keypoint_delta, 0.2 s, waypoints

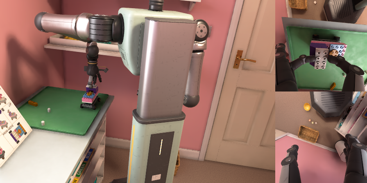R 137 624 1436, 0 100 0, -94 0 -33, 126, tips 0 -75 145, 23 74 147, 0 74 147, -23 74 147. L -231 587 1391, 3 100 0, -13 1 -99, 28, tips 0 25 128, 23 -96 134, 0 -20 126, -23 -96 134. Base. Camera 716, 3 39 92, 100 -9 0

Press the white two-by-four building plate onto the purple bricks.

R501501500499500500499500500 L492479489499500494500500503t500497500i500494495m500495505r500493495 B500500500
